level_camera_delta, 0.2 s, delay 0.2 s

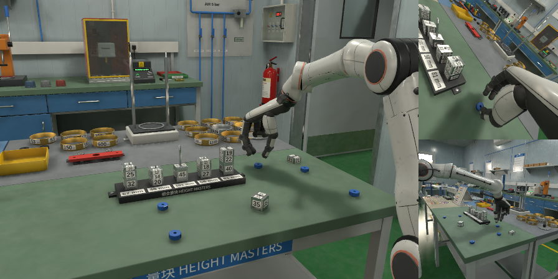R 168 378 1119, -1 100 -1, -78 0 62, 33, tips 22 40 175, 33 95 177, 9 94 177, -14 57 93, -30 56 84. Base. Camera 1219, 0 29 96, 100 -1 0

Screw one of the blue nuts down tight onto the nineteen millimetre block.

R502517501500499500505t500497501i500501501m500503501r500500501l500500502 B500500500
